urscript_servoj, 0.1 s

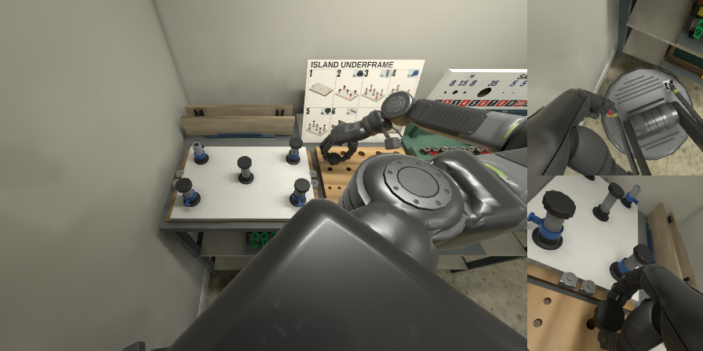R joints 89 128 -109 110 119 -50 -66, 172 -534 917, 0 0 -100, 87 50 0, 38, tips 15 19 124, 24 72 125, 6 72 125, -10 41 61, -21 40 55. L joints -34 10 -4 140 22 -102 28, 100 145 789, -61 -35 -71, -75 -2 66, 96, tips 15 12 123, 21 -106 124, 4 -106 125, -13 -107 122, -28 -104 102. Torso joints 336. Base. Head -46 54. Camera 44 -55 1417, 40 -42 -81, -72 -69 1
servoj([1.5560, 2.2376, -1.8996, 1.9170, 2.0807, -0.8644, -1.1521]) # right
rq_move(154) # right
set_thumb([0.015, 0.019, 0.124]) # right
set_index([0.024, 0.072, 0.125]) # right
set_middle([0.006, 0.072, 0.125]) # right
set_ring([-0.010, 0.041, 0.061]) # right
set_little([-0.021, 0.040, 0.055]) # right
servoj([-0.5980, 0.1792, -0.0686, 2.4352, 0.3915, -1.7811, 0.4966]) # left
rq_move(0) # left
set_thumb([0.015, 0.012, 0.123]) # left
set_index([0.021, -0.106, 0.124]) # left
set_middle([0.004, -0.106, 0.125]) # left
set_ring([-0.013, -0.107, 0.122]) # left
set_little([-0.028, -0.104, 0.102]) # left
set_torso([0.336])
set_base([0.000, 0.000, 0.0000])
set_head([-0.8032, 0.9419])

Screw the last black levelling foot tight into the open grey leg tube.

servoj([1.5190, 2.1894, -1.7525, 1.9656, 2.0892, -0.9543, -1.0868]) # right
rq_move(193) # right
set_thumb([0.017, 0.037, 0.120]) # right
set_index([0.023, 0.063, 0.123]) # right
set_middle([0.006, 0.063, 0.122]) # right
set_ring([-0.010, 0.041, 0.060]) # right
set_little([-0.021, 0.040, 0.054]) # right
servoj([-0.5960, 0.1789, -0.0692, 2.4343, 0.3912, -1.7823, 0.4972]) # left
set_base([0.000, 0.000, 0.0002])
set_head([-0.8007, 0.9393])
